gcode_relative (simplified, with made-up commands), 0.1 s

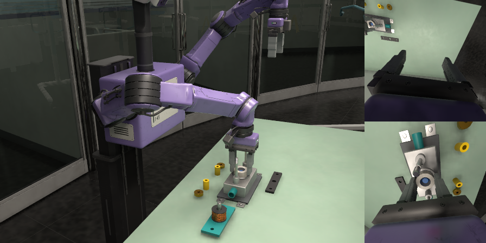R 473 -107 70, 0 0 -100, -100 -4 0, 45. L 475 242 393, 0 0 -100, 0 100 0, 94. Base. Camera 793 -1079 609, -45 82 -35, 88 47 -3

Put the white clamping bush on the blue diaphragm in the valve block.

T1 G91 G1 X0.0 Y0.0 Z0.0 A0.0 B0.0 C0.0 S59.6
